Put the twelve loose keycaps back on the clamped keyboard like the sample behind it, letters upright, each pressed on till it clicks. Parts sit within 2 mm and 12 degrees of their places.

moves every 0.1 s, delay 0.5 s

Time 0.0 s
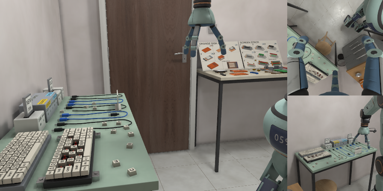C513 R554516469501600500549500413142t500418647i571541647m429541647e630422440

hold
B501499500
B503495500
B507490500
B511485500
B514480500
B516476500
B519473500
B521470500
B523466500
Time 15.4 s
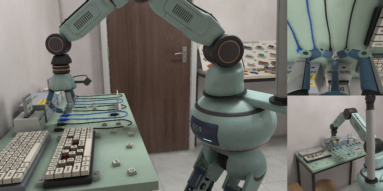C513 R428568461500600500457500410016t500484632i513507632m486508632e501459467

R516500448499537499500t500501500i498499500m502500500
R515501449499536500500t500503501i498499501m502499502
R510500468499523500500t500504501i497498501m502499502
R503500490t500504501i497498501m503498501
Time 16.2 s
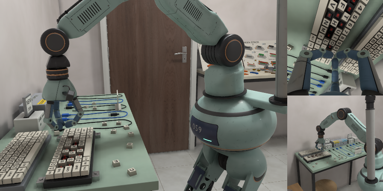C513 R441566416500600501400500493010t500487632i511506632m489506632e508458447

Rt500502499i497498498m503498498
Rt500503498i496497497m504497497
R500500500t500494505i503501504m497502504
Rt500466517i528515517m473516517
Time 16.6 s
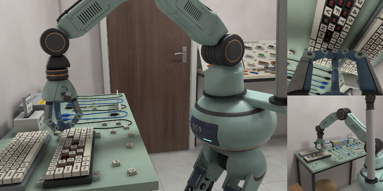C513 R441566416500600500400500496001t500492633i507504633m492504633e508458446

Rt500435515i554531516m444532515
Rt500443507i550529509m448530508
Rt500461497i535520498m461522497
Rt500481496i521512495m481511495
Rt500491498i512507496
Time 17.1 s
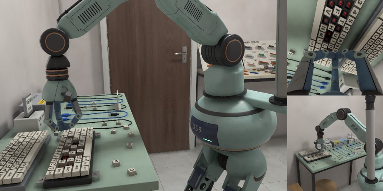C513 R441566416500600500400500496004t500489637i508505636m491505636e508458446

Rt500496499
hold
R500500503500496500500
R500499508500491500500
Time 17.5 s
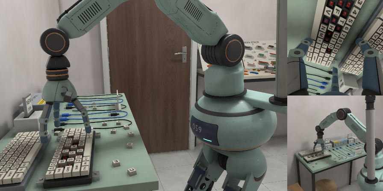C513 R441566416500600500400500496132t500424648i562535650m435537649e508458446

R501498516500483499500
R501497525501473498500
R501498531501466498500
R501499535500461498500
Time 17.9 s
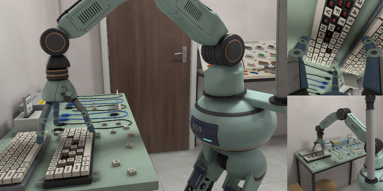C513 R441566416500600500400500495142t500418647i571541647m429541647e508458446

R501501536500459498500
R501503536500459498500
R501505536500459497500
R501507534500461497500
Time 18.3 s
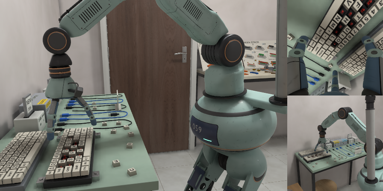C513 R441565424502600501407502465142t500418647i571541647m429541647e509456449

R501508531500465497500
R501507525500470498500
R500506518500478499500
R500504512500486499500
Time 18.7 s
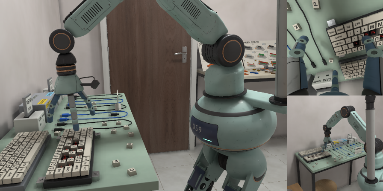C513 R442566440504600502443504418142t500418647i571541647m429541647e508453455

R500502506500493499500
R500501502
hold
R501500500500500500500
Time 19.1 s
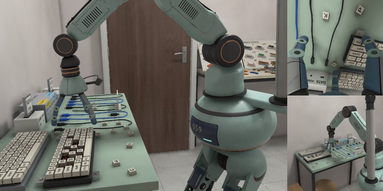C513 R443569452507600504489504401142t500418647i571541647m429541647e507454460

hold
R500500500
hold
hold
R499504500
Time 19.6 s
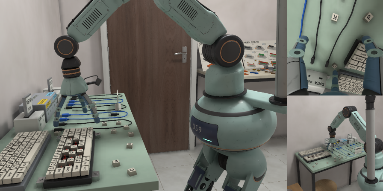C513 R443570454508600504498504400142t500418647i571541647m429541647e506454462

R498508500
R498509501
R499508501
R500506500
R500504499
R500502500
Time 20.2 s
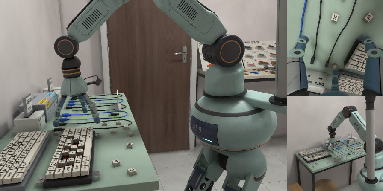C513 R443571454508600504499504400142t500418647i571541647m429541647e506454462

hold
hold
hold
hold
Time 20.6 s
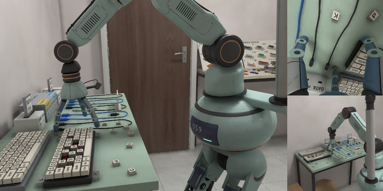C513 R443574455508600504499504400142t500418647i571541647m429541647e504456462

R500501500
hold
R501502500
hold
R502501501
R503501503
R505501506
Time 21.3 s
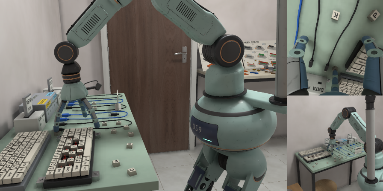C513 R443575455508600504499504400142t500418647i571541647m429541647e504457461

R507501507
R508500508
R508500508m502499501
R507500508
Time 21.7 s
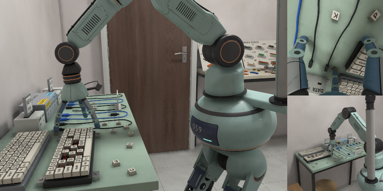C513 R443575455508600504499504400142t500418647i571541647m428541646e504456462

R505500506
R504500504m502499501
Rm502499501
R501501501
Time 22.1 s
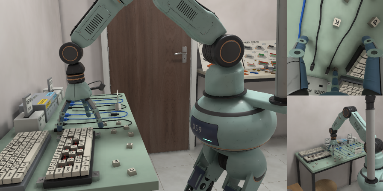C513 R446575457507600504499504400142t500418647i571541647m428542646e505454463

hold
Rm502499500
hold
R499498500500502500500t500512500i490494500m511493500
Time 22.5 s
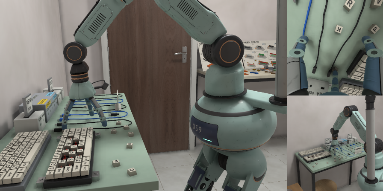C513 R449575460507600504499504400142t500418647i571541647m428542646e507453464

R498495499501505500500
R498493499501507500500t500510500i490495500m510494500
R498492498500507500500t500507499i491495499m509495499
R497492498500509501500t500506500i490495500m510494500
